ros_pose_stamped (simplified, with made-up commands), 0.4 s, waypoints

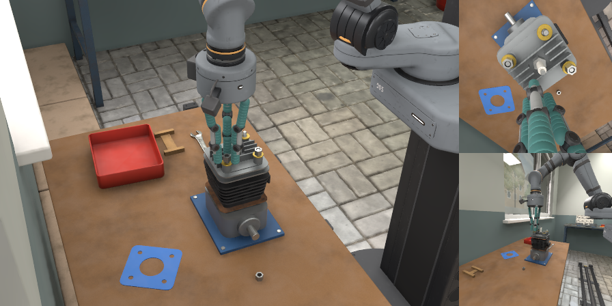R 542 51 199, 0 0 -100, -100 -8 0, 21. Base. Camera 863 844 852, -30 -74 -61, -92 38 0
pose: {position: {x: 0.5420, y: 0.0514, z: 0.1988}, orientation: {x: -0.735, y: 0.679, z: 0.001, w: 0.000}}
gripper: {position: 0.0208}
base: {forward: 0.0000, left: 0.0000, turn_left: 0.000}

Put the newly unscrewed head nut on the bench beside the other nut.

pose: {position: {x: 0.5421, y: 0.0520, z: 0.1995}, orientation: {x: -0.381, y: 0.924, z: 0.000, w: -0.001}}
